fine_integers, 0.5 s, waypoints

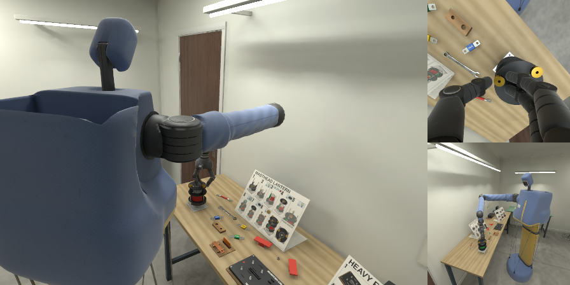R 716 -147 1038, 0 0 -100, 11 99 0, 26, tips 0 -25 177, 15 23 178, -15 24 178. Base. Camera -627 -501 1780, 92 21 -32, 23 -97 3
71625,-14660,103755,1705,31350,-17,2559,0,-2457,17660,1517,2318,17761,-1517,2385,17811,0,0,0

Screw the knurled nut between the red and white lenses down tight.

71802,-14696,103838,-13061,28545,-10,2575,0,-2468,17657,1517,2274,17752,-1517,2416,17806,1,-3,1
